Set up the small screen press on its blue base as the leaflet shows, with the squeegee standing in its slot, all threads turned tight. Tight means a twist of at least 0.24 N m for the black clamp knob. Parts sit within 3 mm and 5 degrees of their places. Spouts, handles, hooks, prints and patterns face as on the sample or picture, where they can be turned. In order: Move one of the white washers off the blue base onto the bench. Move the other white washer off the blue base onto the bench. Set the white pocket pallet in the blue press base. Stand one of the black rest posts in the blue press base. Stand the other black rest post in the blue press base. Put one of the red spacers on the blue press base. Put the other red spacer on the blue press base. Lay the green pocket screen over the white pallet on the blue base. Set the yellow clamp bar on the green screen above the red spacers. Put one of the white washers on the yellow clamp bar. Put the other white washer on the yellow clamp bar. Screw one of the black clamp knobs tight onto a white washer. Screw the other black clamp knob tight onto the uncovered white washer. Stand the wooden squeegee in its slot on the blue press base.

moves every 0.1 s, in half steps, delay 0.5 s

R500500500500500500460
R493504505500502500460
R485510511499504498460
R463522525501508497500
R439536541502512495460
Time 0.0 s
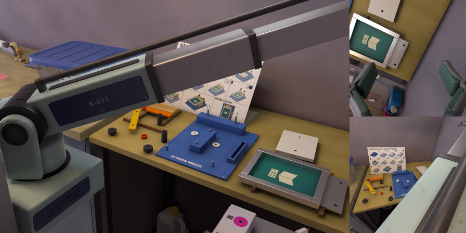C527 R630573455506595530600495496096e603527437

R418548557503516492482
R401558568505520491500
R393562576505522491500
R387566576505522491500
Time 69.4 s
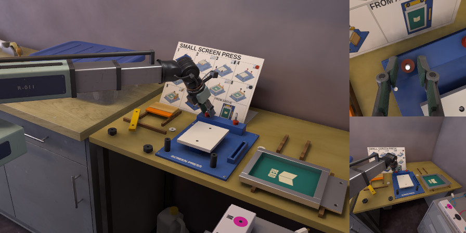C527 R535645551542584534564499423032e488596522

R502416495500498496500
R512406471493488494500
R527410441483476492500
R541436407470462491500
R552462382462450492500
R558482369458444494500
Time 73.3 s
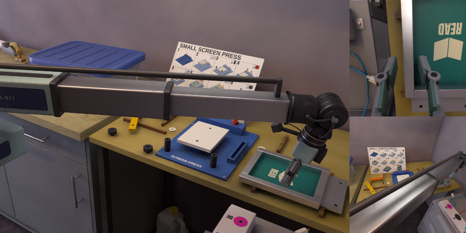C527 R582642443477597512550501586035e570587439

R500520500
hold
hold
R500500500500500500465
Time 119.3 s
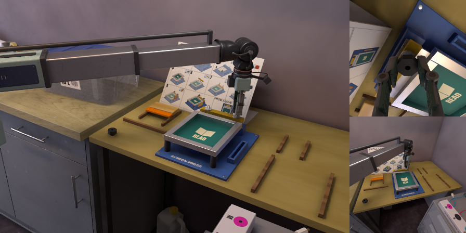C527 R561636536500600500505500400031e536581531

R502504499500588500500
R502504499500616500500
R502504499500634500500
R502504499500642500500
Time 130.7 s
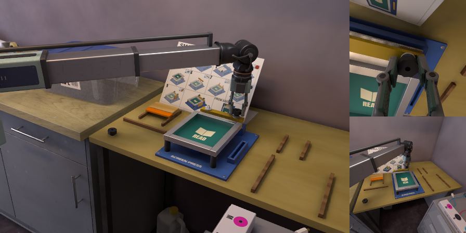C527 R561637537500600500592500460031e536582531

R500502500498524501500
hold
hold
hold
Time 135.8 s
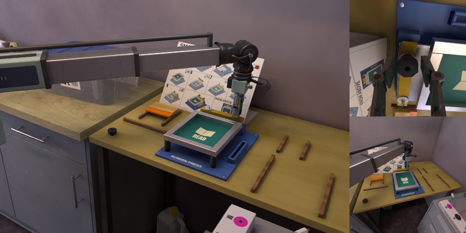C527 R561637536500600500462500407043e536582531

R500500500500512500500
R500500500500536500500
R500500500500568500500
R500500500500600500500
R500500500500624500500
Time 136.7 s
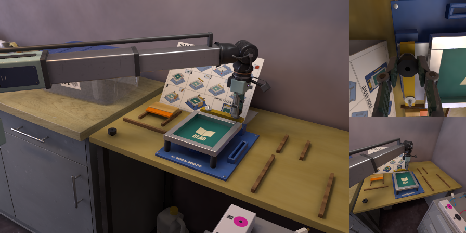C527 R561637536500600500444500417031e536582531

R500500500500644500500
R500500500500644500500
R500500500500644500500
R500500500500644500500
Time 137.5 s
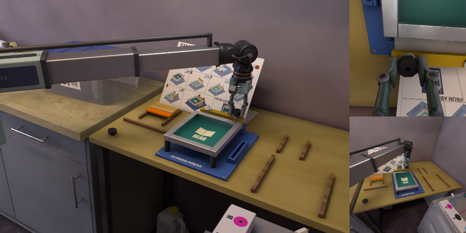C527 R560637536500600500419500558031e536582530

R500500500500646500500
R500500500500646500500
R500500500500646500500
R500500500500644500500
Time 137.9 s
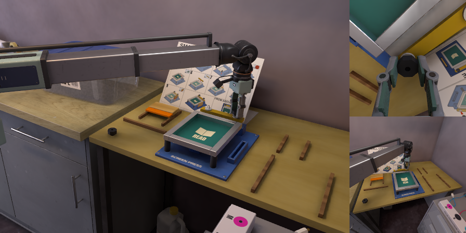C527 R560637536500600500483500599031e536582531

R500500500500644500500
R502500499500644500500
R502500499500644500500
R502500499500644500500
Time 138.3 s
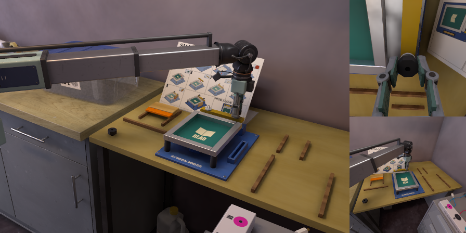C527 R560637537500600500558500582031e536582531

R500500500500644500500
R500500500500644500500
R500500500500644500500
R500500500500634500500
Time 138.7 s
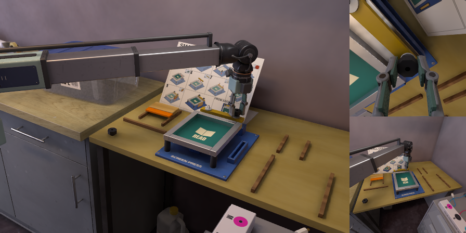C527 R561637537500600500598500518031e536582531

R500500500500616500500
R500500500500586500500
hold
R500500500500524500500
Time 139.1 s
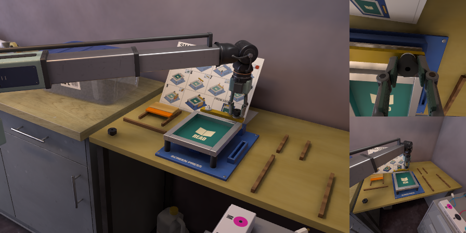C527 R561637537500600500583500444031e536582531

hold
hold
hold
hold
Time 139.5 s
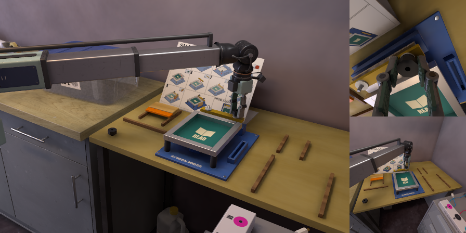C527 R561638537500600500543500410031e536582531

R500500500500500500512
hold
hold
hold
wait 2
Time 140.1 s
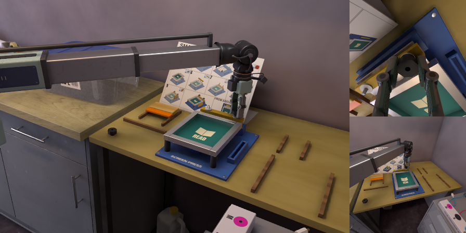C527 R561638537500600500539500408031e536582531

R500500500500486500500
R500500500500464500500
R500500500500432500500
R500500500500400500500
R500500500500376500500
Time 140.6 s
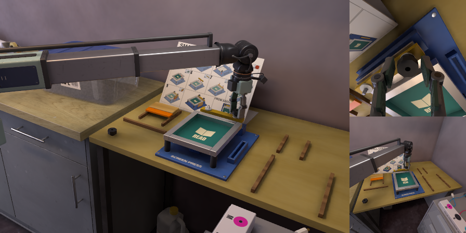C527 R561638537500600500539500408043e536582531

R500500500500364500500
R500500500500358500500
R500500500500356500500
R500500500500356500500
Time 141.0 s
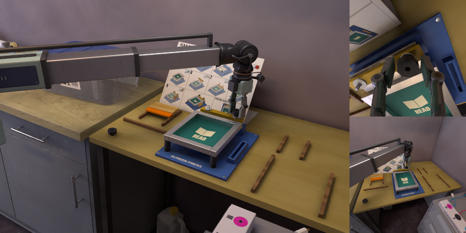C527 R561638537500600500564500423043e536582531

R500500500500356500500
R500500500500356500500
R500500500500356500500
R500500500500356500500
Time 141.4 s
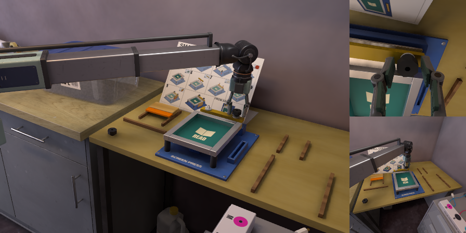C527 R561638537500600500599500487043e536582531

R500500500500356500500
R500500500500354500500
R500500500500354500500
R500500500500354500500
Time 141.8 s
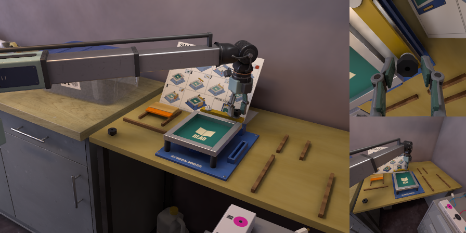C527 R561638537500600500580500560043e536582531

R500500500500356500500
R500500500498356501500
R500500500498356501500
R500500500500356500500
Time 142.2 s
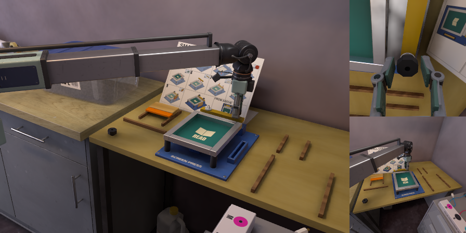C527 R561638537500600500514500599043e536582531

R500500500500356500500
R500500500500356500500
R500500500500356500500
R500500500500356500500
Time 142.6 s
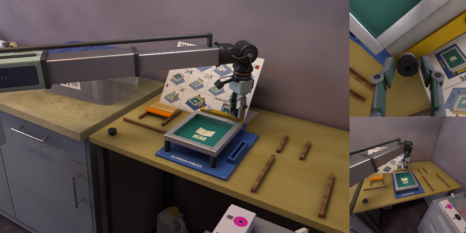C527 R561638537500600500440500580043e536582531

R500500500500356500500
R500500500500356500500
R500500500500356500500
R500500500500366500500
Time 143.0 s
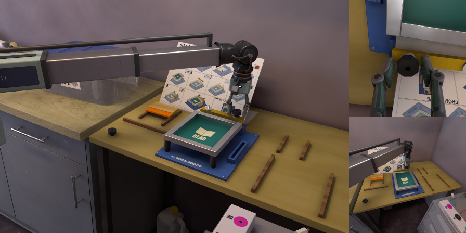C527 R561638537500600500401500515043e536582531

R500500500500384500500
R500500500500414500500
hold
R500500500500476500500
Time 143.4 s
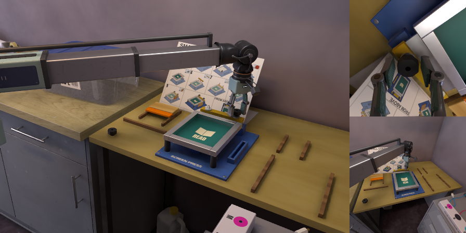C527 R561638537500600500419500442043e536582531

hold
R500500500500498500460
R500500500500500500460
R500500500500500500460
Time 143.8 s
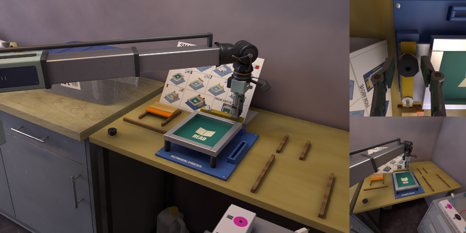C527 R561638537500600500457500410043e536582531

R500500500500500500463
hold
hold
R500500500500512500500
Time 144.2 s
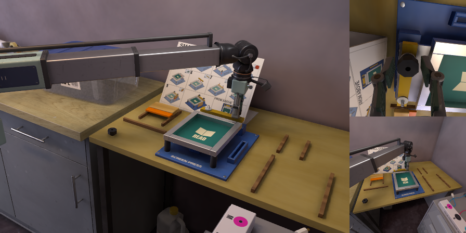C527 R561638537500600500463500407037e536582531

R500500500500536500500
R500500500500568500500
R500500500500600500500
R500500500500622500500
R500500500500634500500
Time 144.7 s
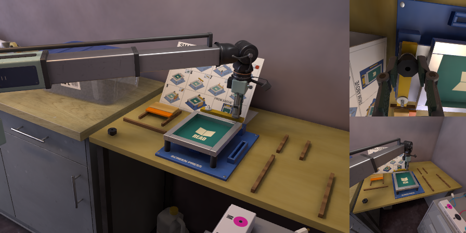C527 R561638536500600500462500407031e536582531

R500500500500640500500
R500502500500642500500
R500502500500642500500
R500502500500642500500
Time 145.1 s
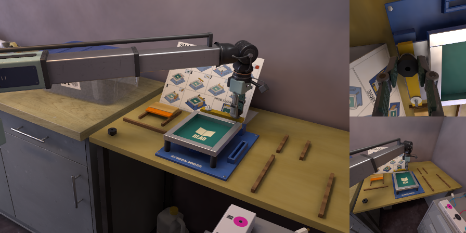C527 R561638536500600500432500427031e536582531

R500502500500642500500
R500502500500642500500
R500502500500642500500
R500502500500642500500
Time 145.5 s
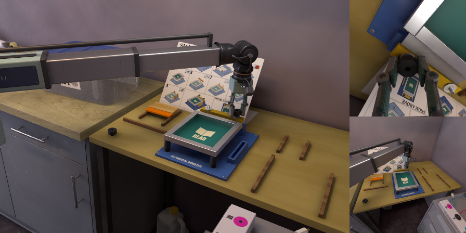C527 R561638536500600500400500502031e536582531

R500502500500642500500
R500502500500642500500
R500502500500642500500
R500502500500642500500
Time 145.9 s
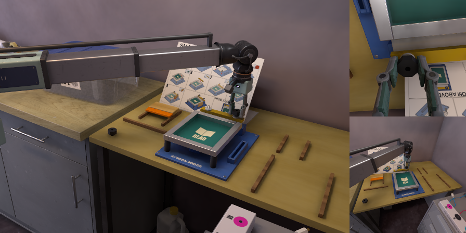C527 R560638536500600500429500571031e536582531

R500502500500642500500
R500502500500644500500
R500502500500644500500
R500502500500642500500
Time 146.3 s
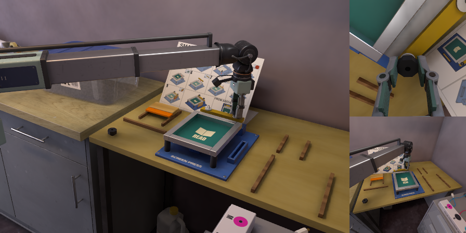C527 R560638536500600500498500600031e536582531

R500502500500642500500
R500502500500642500500
R500502500500642500500
R500502500500642500500
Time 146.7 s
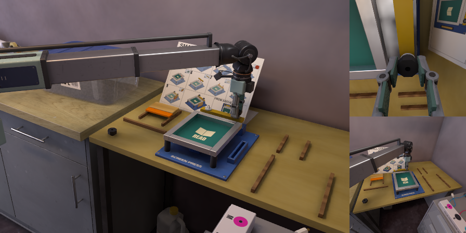C527 R560638537500600500568500573031e536582531

R500502500500642500500
R500502500500642500500
R500502500500632500500
R500502500500614500500
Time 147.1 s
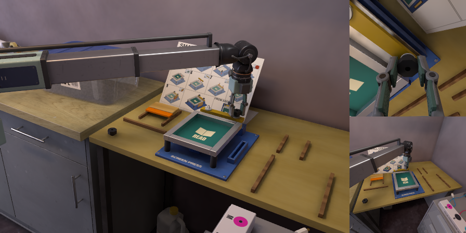C527 R561638537500600500600500505031e536582531

R500502500500584500500
R500502500500550500500
hold
hold
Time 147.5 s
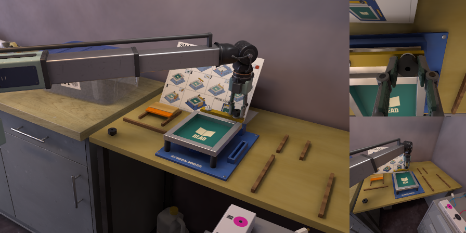C527 R561638537500600500582500442031e536582531

hold
hold
hold
R500502500500500500512
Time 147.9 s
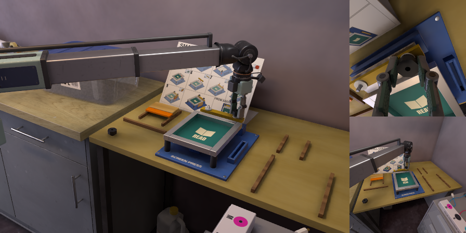C527 R561638537500600500549500413031e536582531

hold
hold
hold
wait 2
R500498500500486500500
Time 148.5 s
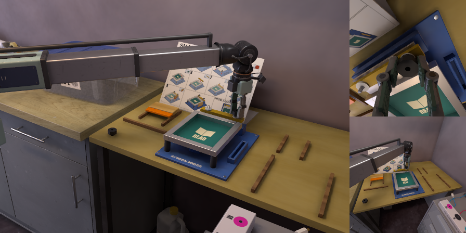C527 R561638537500600500547500412031e536582531

R500498500500464500500
R500500500500432500500
R500500500500400500500
R501500502500376500500
R500500500500364500500
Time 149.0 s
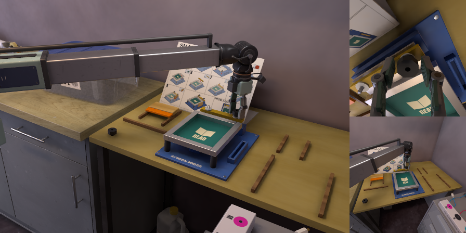C527 R561638537500600500547500412043e536582531

R500500500500358500500
R500500500500356500500
R500500500500356500500
R500500500500356500500
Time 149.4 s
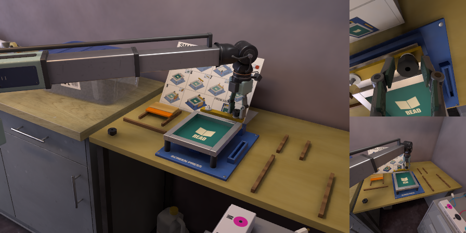C527 R561638537500600500576500435043e536582531

R500500500500356500500
R500500500500356500500
R500500500500356500500
R500500500500356500500
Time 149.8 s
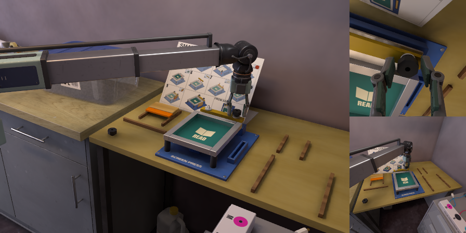C527 R561638537500600500600500505043e536582531

R500500500498356501500
R500500500498356501500
R500500500498356501500
R500500500500356500500
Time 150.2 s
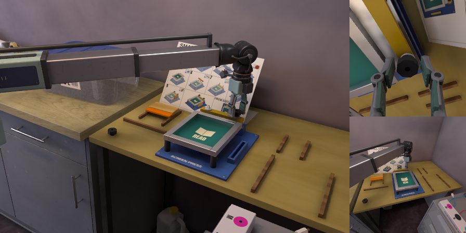C527 R561638537500600500568500573043e536582531

R500500500500356500500
R500500500500356500500
R500500500500366500500
R500500500500386500500
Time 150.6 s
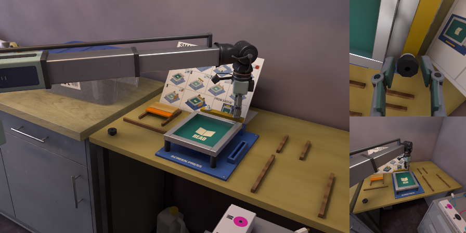C527 R561638537500600500497500600043e536582531

R500500500500416500500
R500500500500450500500
hold
hold
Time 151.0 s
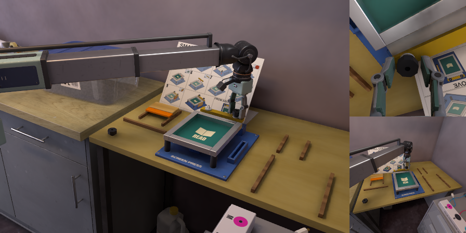C527 R561638537500600500428500569043e536582531

R500500500500498500460
R500500500500500500460
R500500500500500500460
R500500500500500500468
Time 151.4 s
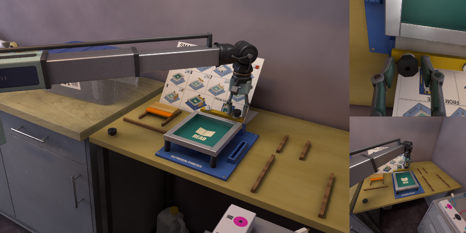C527 R561638537500600500405500531043e536582531

hold
hold
R500500500500520500500
R500500500500558500500
